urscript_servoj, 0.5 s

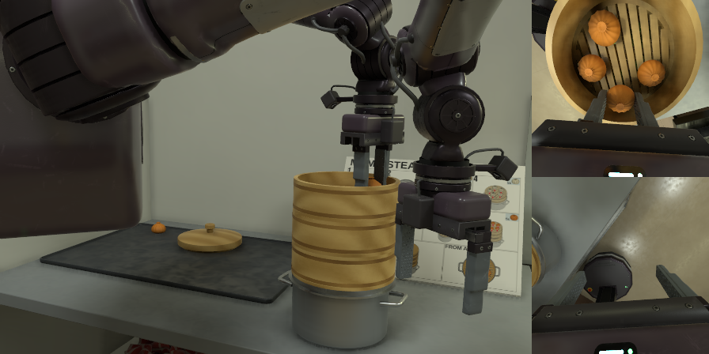R joints 113 39 -116 106 -75 14 154, 473 -178 182, 0 0 -100, 0 -100 0, 110. L joints 124 9 -120 85 -70 36 93, 519 35 265, 0 0 -100, 94 35 0, 41. Torso joints 765. Base. Camera 61 -628 400, 37 92 -15, 93 -38 1
servoj([1.9718, 0.6845, -2.0175, 1.8432, -1.3086, 0.2441, 2.6931]) # right
rq_move(0) # right
servoj([2.1719, 0.1598, -2.0947, 1.4806, -1.2185, 0.6247, 1.6273]) # left
rq_move(161) # left
set_torso([0.765])
set_base([0.000, 0.000, 0.0000])

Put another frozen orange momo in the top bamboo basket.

servoj([1.9717, 0.6851, -2.0180, 1.8426, -1.3083, 0.2443, 2.6917]) # right
servoj([2.1522, 0.1692, -2.0932, 1.4951, -1.2036, 0.5981, 1.6397]) # left
rq_move(184) # left
